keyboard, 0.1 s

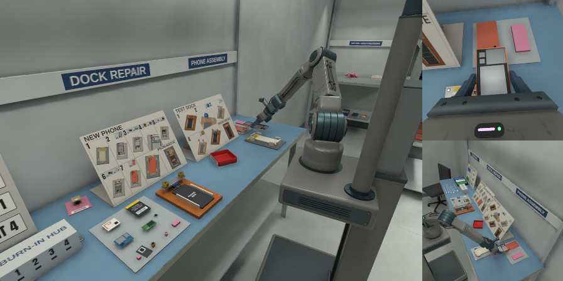R 283 546 1445, -50 77 40, 61 -1 79, 75. Camera 614, -1 42 91, 100 1 0

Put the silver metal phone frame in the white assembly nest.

> d6 f1 s22 x10
